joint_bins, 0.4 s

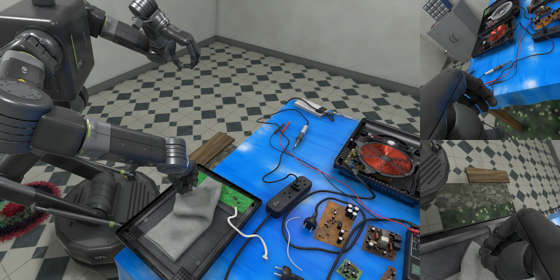R joints -57 109 29 100 130 -42 -90, 395 -377 45, 8 -14 -99, 7 99 -14, 0, tips 14 43 124, 22 52 125, 3 50 125, -12 51 121, -28 52 110. L joints 64 7 -47 124 27 -114 48, 435 -22 280, 16 -7 -99, -93 33 -17, 28, tips 15 -25 124, 21 -68 125, 4 -68 125, -12 -69 122, -28 -71 109. Torso joints 221. Camera 428 -914 667, 8 77 -63, 99 -10 0

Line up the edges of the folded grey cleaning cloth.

130 119 119 136 125 156 157 58 128 112 128 129 142 129 128 140 129 128 140 128 128 139 128 126 129 127 128 127 130 128 75 128 128 128 128 128 128 128 128 128 128 128 128 128 128 128 130
